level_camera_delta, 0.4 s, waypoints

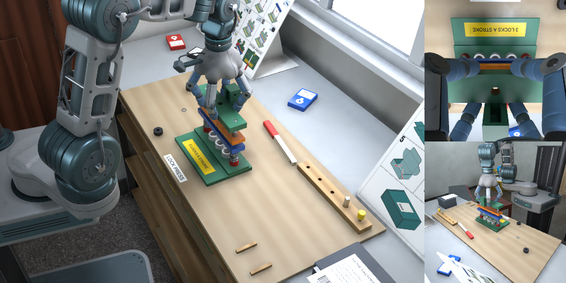R 6 653 889, 0 100 1, 31 -1 95, 64, tips 0 -40 157, 40 0 157, 0 42 157, -42 0 157. Base. Camera 826, -1 66 75, 100 2 0

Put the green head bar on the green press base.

R500511500500500500485t500523492i468499487m499466486r534499486 B500500500
